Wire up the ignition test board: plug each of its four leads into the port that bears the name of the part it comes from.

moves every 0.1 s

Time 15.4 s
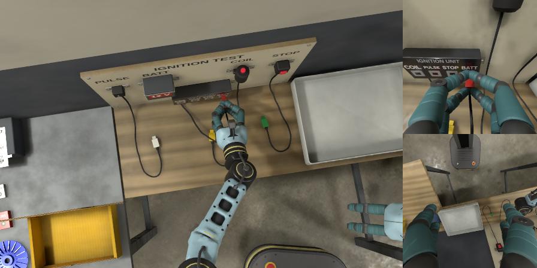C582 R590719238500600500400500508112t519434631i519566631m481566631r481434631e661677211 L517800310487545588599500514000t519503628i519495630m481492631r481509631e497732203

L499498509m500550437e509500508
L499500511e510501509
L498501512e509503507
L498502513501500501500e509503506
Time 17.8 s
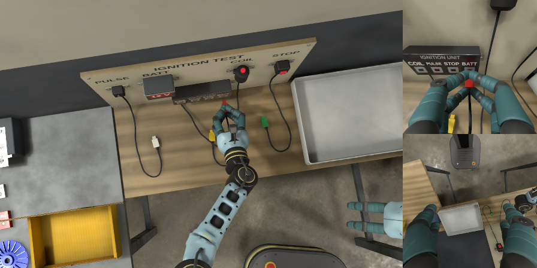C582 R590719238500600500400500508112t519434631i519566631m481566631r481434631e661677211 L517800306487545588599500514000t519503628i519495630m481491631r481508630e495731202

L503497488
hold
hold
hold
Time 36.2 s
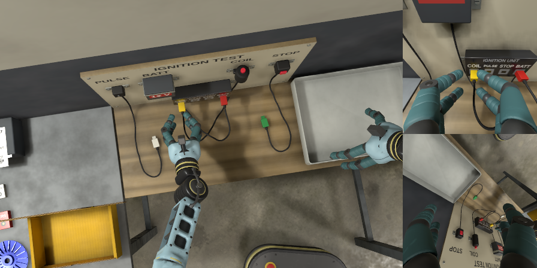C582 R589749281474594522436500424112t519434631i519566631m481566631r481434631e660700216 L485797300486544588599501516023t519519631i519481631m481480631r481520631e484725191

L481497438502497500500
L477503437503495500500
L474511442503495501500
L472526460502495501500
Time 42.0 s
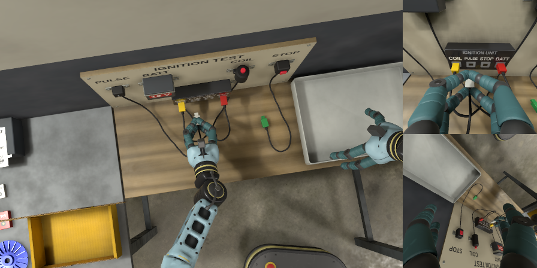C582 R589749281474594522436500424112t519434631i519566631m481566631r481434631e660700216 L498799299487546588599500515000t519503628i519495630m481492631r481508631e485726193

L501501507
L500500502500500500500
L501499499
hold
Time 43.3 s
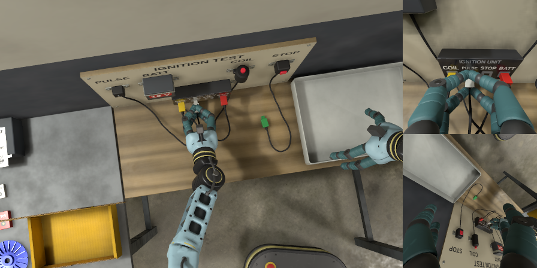C582 R589749281474594522436500424112t519434631i519566631m481566631r481434631e660700216 L497800307488546588599500514000t519503628i519495630m481492631r481508631e490729198

L500499508
L500500510
L499500510
L499500511
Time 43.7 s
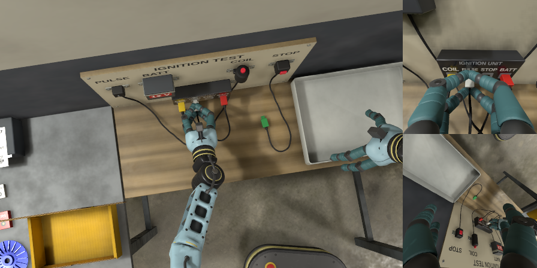C582 R589749280474594522436500424112t519434631i519566631m481566631r481434631e660700216 L496800308488546588599500514000t519503628i519495630m481492631r481508630e492729199

L499500511
L499500512
L499500513
L499500514
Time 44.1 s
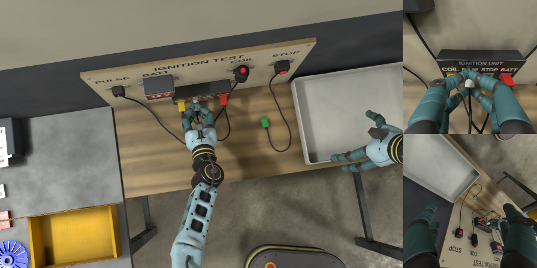C582 R589749280474594522436500424112t519434631i519566631m481566631r481434631e659700216 L496800308488547587599500514000t519503628i519495630m481492631r481508630e493730200

L499500514r500450439
hold
L500500506
L500499502
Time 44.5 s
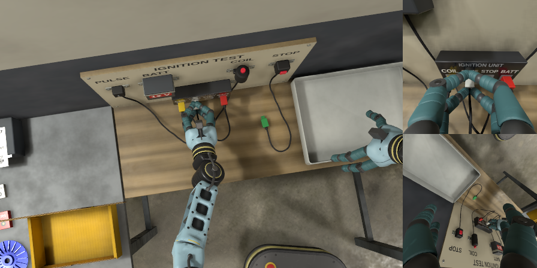C582 R589749280474594522436500424112t519434631i519566631m481566631r481434631e659700216 L496800309487547587599500515000t519503628i519495630m481491631r481508630e493730201

hold
L501499502
hold
hold
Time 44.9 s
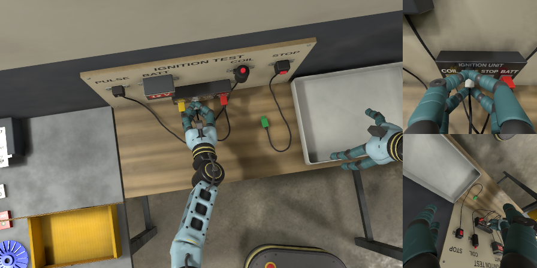C582 R589749281474594522435500424112t519434631i519566631m481566631r481434631e659700217 L496800309487546588599500515000t519503628i519495630m481491631r481508630e492729200

hold
L501499500t500465468i500547441m500550439r500450440
L501499498500500500500t500474480i500541460m500544459r500456460
L502499497t500496496i500515489m500518488r500482489
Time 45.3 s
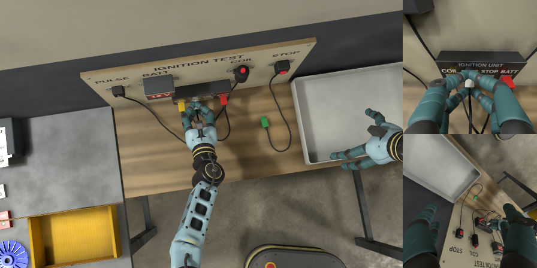C582 R589749281474594522435500424112t519434631i519566631m481566631r481434631e660700217 L496800309487546588599500515000t519503629i519495630m481491631r481508630e492729200

Lt500514502i500489500m500492499r500508500
L502499496t500515502i500486501m500488500r500512501
L502497495m500488500r500514501
L503490491m500492501r500509501
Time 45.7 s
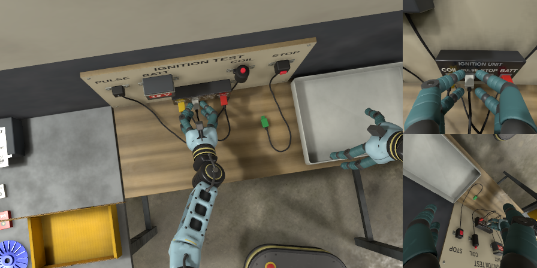C582 R589749281474594522436500424112t519434631i519566631m481566631r481434631e660700216 L497800308487546588599500515019t519518631i519483630m481480631r481519631e491729199

L507485487i500496501m500498501r500503501
L522485479r500499500
L539489471
L553494464501499500500m500501500e495496496
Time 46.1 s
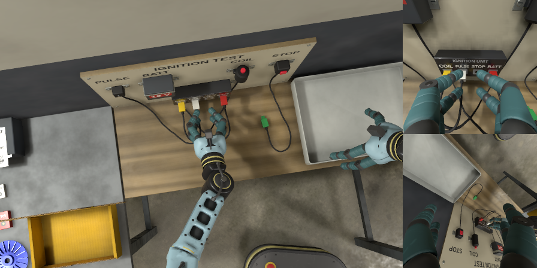C582 R589749281474594522436500424112t519434631i519566631m481566631r481434631e660700216 L502796303487546588599500515022t519519631i519481631m481480631r481520631e487725196

L560498461502498501500
L564499460502497501500
L566502462502496501500
L567507468503496500500
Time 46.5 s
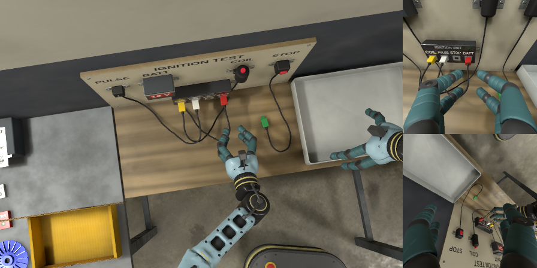C582 R589749281474594522436500424112t519434631i519566631m481566631r481434631e660700216 L524796289483544588598500518022t519519631i519481631m481480631r481520631e488727196

L567515477503496500500
L563526494503496501500
L557535510502497501500
L544541518
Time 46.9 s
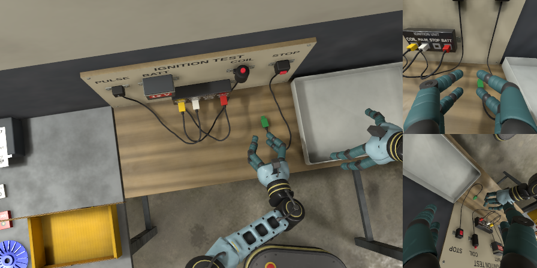C582 R589749281474594522436500424112t519434631i519566631m481566631r481434631e660700216 L544805287479541589597500523022t519519631i519481631m481480631r481520631e500737203

L532541519501499500500
L518535513
L508526508
L502515503
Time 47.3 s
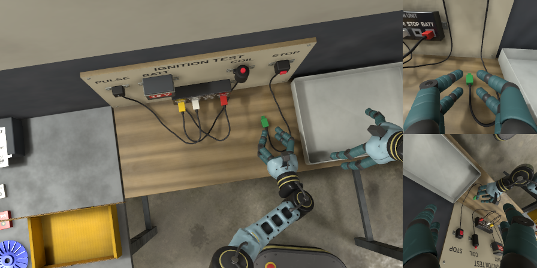C582 R589749281474594522436500424112t519434631i519566631m481566631r481434631e660700216 L550816292479540589597500523022t519519631i519481631m481480631r481520631e514745207

hold
hold
hold
hold
L499502506
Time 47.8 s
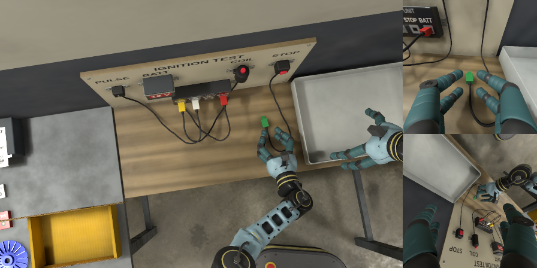C582 R589749281474594522436500424112t519434631i519566631m481566631r481434631e660700216 L550817292479541589597500523022t519519631i519481631m481480631r481520631e515746207

L498506512
L497511517
L496513518
L497511514
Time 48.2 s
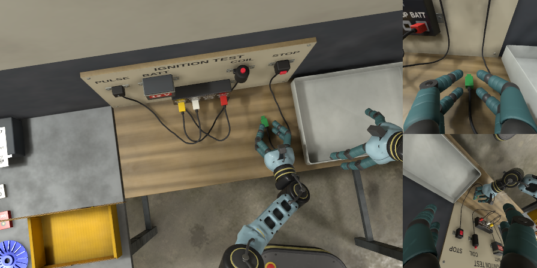C582 R589749281474594522436500424112t519434631i519566631m481566631r481434631e660700216 L549821298479541589597500523022t519519631i519481631m481480631r481520631e520747208

L498508509
hold
hold
hold
Lt500496501i500505500m500506500r500495500
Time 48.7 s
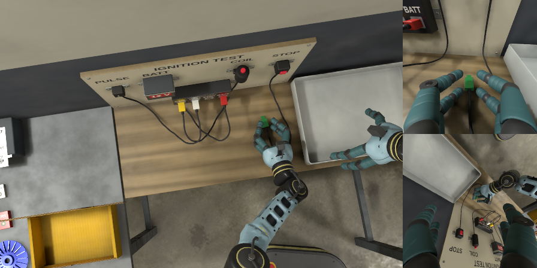C582 R589749281474594522436500424112t519434631i519566631m481566631r481434631e660700216 L549823300479541589597500523022t519519631i519481631m481480631r481520631e523748208

hold
Lt500495500i500505500m500506500r500495500
Lt500494500i500505500m500506500r500495500
Lt500494500i500505500m500506500r500495500
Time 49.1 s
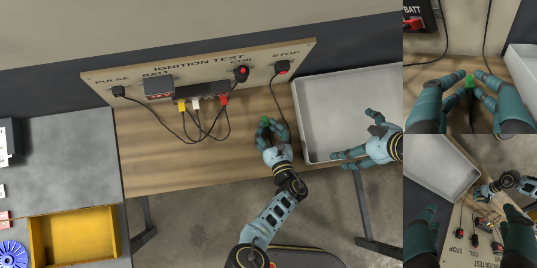C582 R589749281474594522436500424112t519434631i519566631m481566631r481434631e660700216 L549823300479541589597500523011t519514631i519486631m481486631r481514631e523748208

Lt500494500i500505500m500506500r500495500
Lt500494500i500505500m500506500r500495500
Lt500494500i500505500m500501500r500499500
Li500505500m500501499
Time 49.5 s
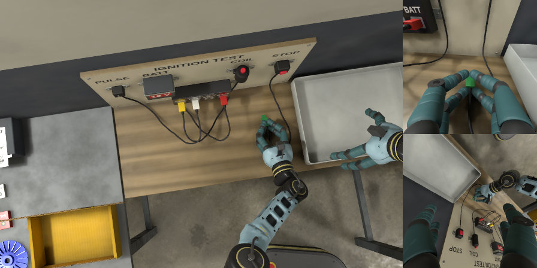C582 R589749281474594522436500424112t519434631i519566631m481566631r481434631e660700216 L549823300479541589597500523000t519507631i519491631m481490632r481511632e523748208

L500498501496500499500t500495497i500508496m500511495r500490496
L500497502492500498500t500490493i500516491m500520490r500481491
L500497501492500498500t500497498i500505497m500509497r500492497
Lt500481489i500527482m500531481r500469481
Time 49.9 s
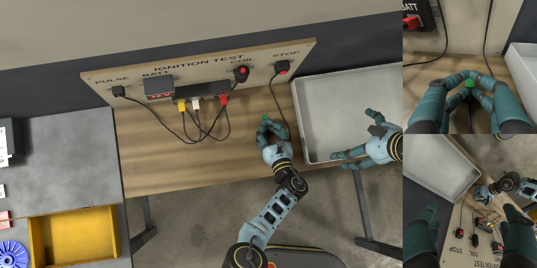C582 R589749281474594522436500424112t519434631i519566631m481566631r481434631e660700216 L548823300479547586597500523000t519505630i519493630m481492631r481510631e522747209

Lt500468476i500544459m500547456r500453457
Lt500462464i500548439m500551436r500449437
Lm500550436
hold
L501495496t500464466
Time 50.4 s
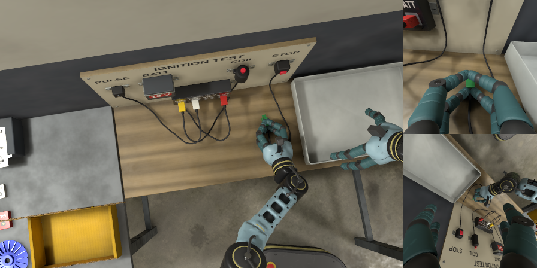C582 R589749281474594522436500424112t519434631i519566631m481566631r481434631e660700216 L548823300480548585597500523000t519502629i519494630m481492631r481509631e521746209

L502490490t500465467
L503481480
L503470468500501500500
L497460461501502500500
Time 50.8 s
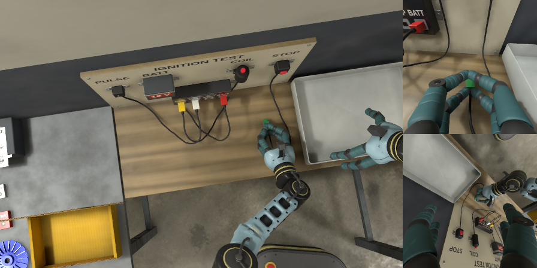C582 R589749281474594522436500424112t519434631i519566631m481566631r481434631e660700216 L549818295480548585597500523000t519502629i519494630m481492631r481509631e515744208

L486453460501503501500e450472486
L471453468
L456456480501502501500
L444465494501502500500
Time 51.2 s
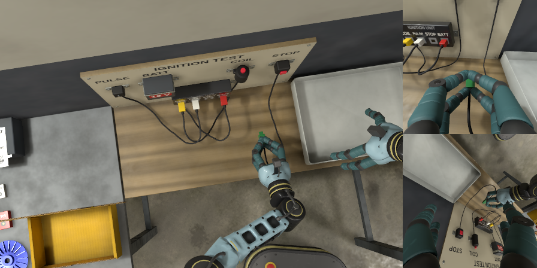C582 R589749281474594522436500424112t519434631i519566631m481566631r481434631e660700216 L543805285482548586598500520000t519502629i519494630m481492631r481509631e498734202

L437474506502503500500
L436485516
L438494525501502500500
L445501531501502501500
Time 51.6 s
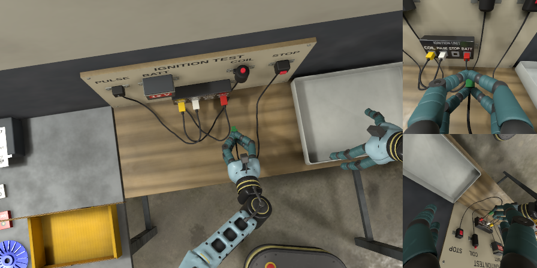C582 R589749281474594522436500424112t519434631i519566631m481566631r481434631e660700216 L521797289485547587599500517000t519502629i519494630m481492631r481509631e487726195

L455505535501502501500
L469506532
L481505525500501500500
L491503516
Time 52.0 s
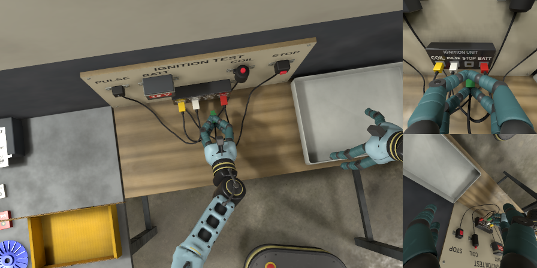C582 R589749281474594522436500424112t519434631i519566631m481566631r481434631e660700216 L508799300486546588599500515000t519502629i519494630m481492631r481509631e489727197

L497501508
hold
hold
hold
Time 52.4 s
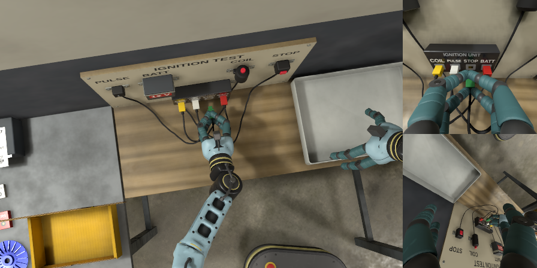C582 R589749281474594522436500424112t519434631i519566631m481566631r481434631e660700216 L507800302487546588599500515000t519502629i519494630m481492631r481509631e490728198

L501499504500501500500
L500499508499501500500
L500499512
L499499512
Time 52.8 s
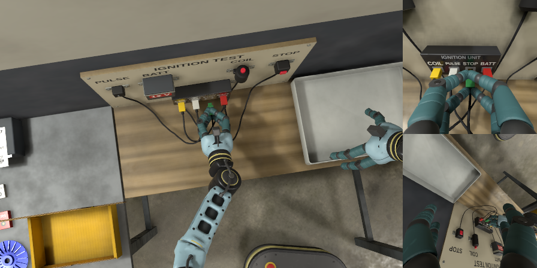C582 R589749281474594522436500424112t519434631i519566631m481566631r481434631e660700216 L507800305487547587599500514000t519502629i519494630m481492631r481509631e491728199

L500499511
L499498509
L499498508
L500498508
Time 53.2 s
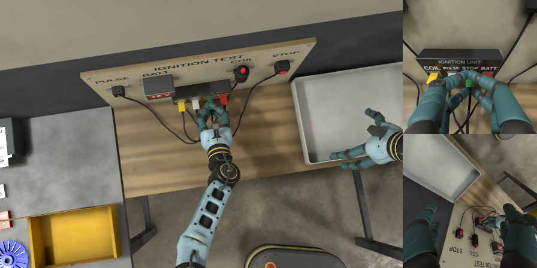C582 R589749281474594522436500424112t519434631i519566631m481566631r481434631e660700216 L506800309487547587599500514000t519502629i519494630m481492631r481509631e493728201

L499499508
L499500509
L499500510
L499501511
